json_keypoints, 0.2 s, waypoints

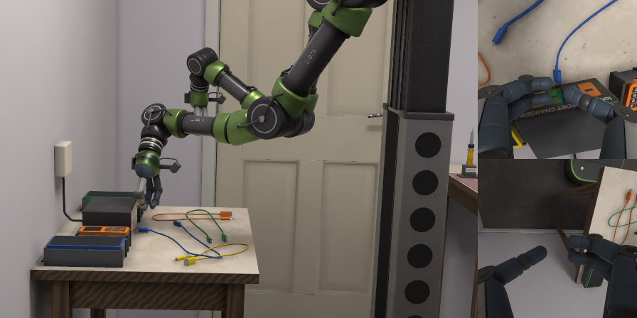R 443 -449 1012, -3 17 -98, -17 97 17, 25, tips 0 -22 129, 12 20 131, -12 20 131. L 565 7 882, 2 7 -100, 27 96 7, 13, tips 0 16 129, 12 -14 131, -12 -14 131. Base. Camera 394 1857 1347, -3 -98 -17, -100 3 3
{"right": {"points": [446.6, -469.8, 1129.8, 447.3, -471.0, 1007.8, 439.6, -427.6, 1015.5], "thumb": [0.0, -21.7, 129.3], "index": [11.5, 20.4, 130.9], "middle": [-11.5, 20.1, 130.8]}, "left": {"points": [562.5, -1.9, 1001.8, 569.0, 22.3, 883.3, 560.1, -9.2, 881.0], "thumb": [0.0, 15.6, 129.4], "index": [11.5, -14.2, 130.5], "middle": [-11.5, -14.4, 130.6]}, "base": [0.0, 0.0, 0.000]}

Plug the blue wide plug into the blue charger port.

{"right": {"points": [446.9, -469.1, 1130.0, 447.5, -471.6, 1008.0, 439.4, -428.4, 1015.2], "thumb": [0.0, -21.9, 129.4], "index": [11.5, 19.3, 130.2], "middle": [-11.5, 20.1, 130.1]}, "left": {"points": [560.1, 13.3, 1001.5, 565.9, 36.9, 882.9, 557.3, 5.4, 880.7], "thumb": [0.0, 15.6, 129.3], "index": [11.5, -14.3, 130.4], "middle": [-11.5, -14.5, 130.5]}, "base": [2.4, -10.0, 0.001]}
